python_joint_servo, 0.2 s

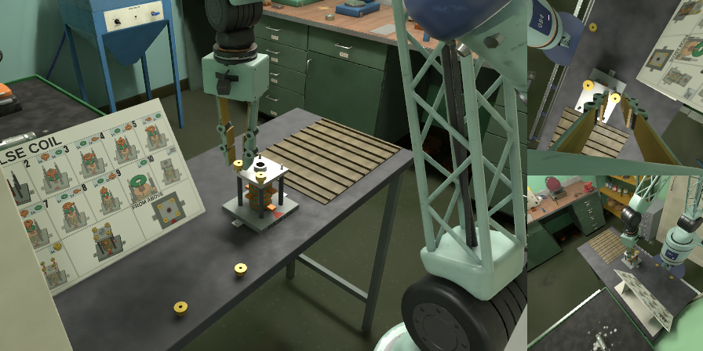R joints 21 16 120 0 44 -119, 577 -215 154, 0 0 -100, 99 13 0, 33. Torso joints 15. Base. Camera 57 509 693, 44 -71 -55, -85 -53 0
arm.servo_j([0.375, 0.287, 2.086, 0.000, 0.765, -2.073])
arm.gripper.move(0.033)
torso.move(0.015)
base.move(0.000, 0.000, 0.000)

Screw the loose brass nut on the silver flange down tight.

arm.servo_j([0.375, 0.287, 2.086, 0.000, 0.765, -2.065])
arm.gripper.move(0.021)
